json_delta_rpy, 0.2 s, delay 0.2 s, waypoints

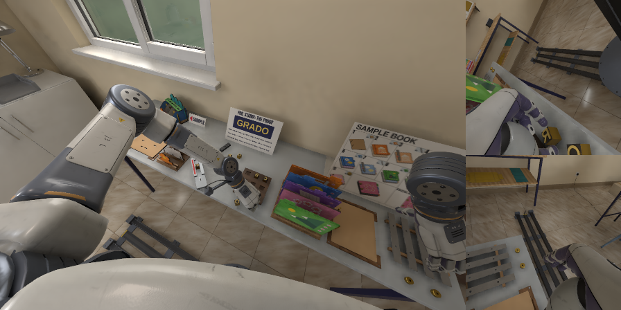R 298 -431 1007, 30 -27 -92, -86 -49 -14, 96, tips 15 -12 123, 21 106 124, 4 106 125, -13 107 122, -28 104 102. L 396 -10 785, 19 -17 -97, 67 74 0, 17, tips 15 -24 125, 15 -69 126, 7 -43 74, -10 -40 66, -21 -39 59. Base. Head 10 50. Camera 126 13 1426, 63 11 -77, 17 -99 0

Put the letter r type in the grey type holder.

{"right": {"position": {"x": -0.1, "y": 0.1, "z": -0.4}}, "left": {"position": {"x": -0.4, "y": 0.1, "z": -0.3}, "rotation": {"roll": -0.3, "pitch": -0.1, "yaw": 0.6}, "grip": 0.07, "thumb": {"thumb_x": 0.0, "thumb_y": -7.0, "thumb_z": 0.0}, "index": {"index_x": 0.0, "index_y": 8.1, "index_z": -0.9}, "middle": {"middle_x": -0.1, "middle_y": -0.2, "middle_z": -0.6}, "ring": {"ring_x": 0.0, "ring_y": -0.1, "ring_z": 0.0}, "little": {"little_x": -0.5, "little_y": 0.2, "little_z": -1.1}}, "base": {"forward": 0.0, "left": 0.2, "turn_left": -0.1}, "head": {"pan": -0.1, "tilt": 0.0}}
